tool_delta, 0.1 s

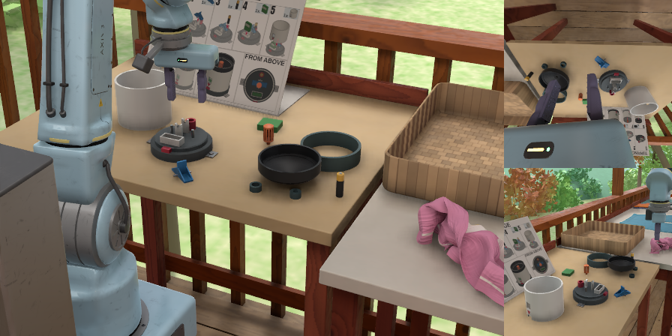R -136 546 1295, 1 100 -2, -97 2 23, 44. Camera 1572, 0 47 88, 100 0 0

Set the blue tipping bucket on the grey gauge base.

R473511533501502482500
